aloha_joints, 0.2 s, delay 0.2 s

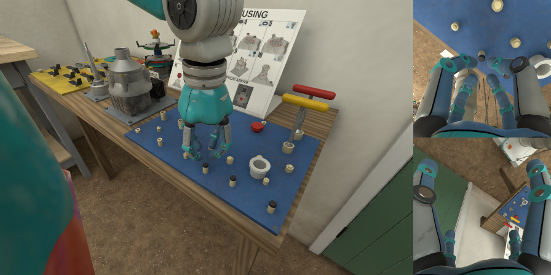R joints 121 70 -77 95 127 -109 -32, 383 -249 1301, 0 0 -100, 0 100 0, 126, tips 0 -73 123, 72 0 123, 0 72 123, -72 0 123. L joints 62 66 -84 133 -113 74 92, 305 249 869, 1 0 -100, 99 15 1, 23, tips 0 18 123, 17 0 123, 0 -18 124, -17 0 123. Torso joints 481. Base. Head 47 37. Camera 135 64 1088, 54 58 -61, 73 -68 0
[1.088, 1.160, -1.467, 2.329, -1.968, 1.294, 1.601, 0.18, 0.000, 0.018, 0.123, 0.017, 0.000, 0.123, 0.000, -0.018, 0.124, -0.017, 0.000, 0.123, 2.119, 1.224, -1.352, 1.667, 2.210, -1.907, -0.565, 1.00, 0.000, -0.073, 0.123, 0.072, 0.000, 0.123, 0.000, 0.072, 0.123, -0.072, 0.000, 0.123, 0.481, 0.000, 0.000, 0.000, 0.823, 0.653]

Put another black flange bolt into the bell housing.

[1.025, 1.113, -1.497, 2.273, -2.053, 1.264, 1.599, 0.18, 0.000, 0.018, 0.123, 0.018, 0.000, 0.123, 0.000, -0.019, 0.123, -0.017, 0.000, 0.123, 2.119, 1.224, -1.352, 1.667, 2.210, -1.908, -0.565, 1.00, 0.000, -0.073, 0.123, 0.072, 0.000, 0.123, 0.000, 0.072, 0.123, -0.072, 0.000, 0.123, 0.481, 0.000, 0.000, 0.000, 0.822, 0.652]
